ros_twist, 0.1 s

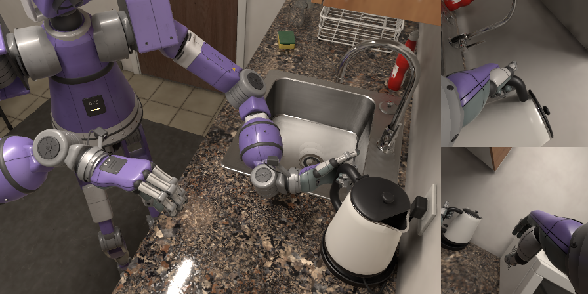R 513 75 1223, 50 46 -73, 53 50 68, 52, tips 15 13 124, 21 80 126, 4 80 126, -12 80 122. L 558 497 1109, 91 29 29, 31 -95 -2, 0, tips 55 -100 78, 22 -45 77, 5 -44 70, -12 -50 72. Camera 918 8 1805, -63 26 -73, 40 92 -1

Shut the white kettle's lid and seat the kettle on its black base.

right_twist: {linear: {x: 0.000, y: 0.000, z: 0.000}, angular: {x: 0.00, y: 0.00, z: 0.00}}
right_gripper: {position: 0.052}
right_thumb: {thumb_x: 0.000, thumb_y: 0.000, thumb_z: 0.000}
right_index: {index_x: 0.000, index_y: 0.000, index_z: 0.000}
right_middle: {middle_x: 0.000, middle_y: 0.000, middle_z: 0.000}
right_ring: {ring_x: 0.000, ring_y: 0.000, ring_z: 0.000}
left_twist: {linear: {x: 0.010, y: 0.020, z: -0.021}, angular: {x: 0.00, y: 0.02, z: 0.10}}
left_gripper: {position: 0.000}
left_thumb: {thumb_x: 0.000, thumb_y: 0.000, thumb_z: 0.000}
left_index: {index_x: 0.000, index_y: 0.000, index_z: 0.000}
left_middle: {middle_x: 0.000, middle_y: 0.000, middle_z: 0.000}
left_ring: {ring_x: 0.000, ring_y: 0.000, ring_z: 0.000}
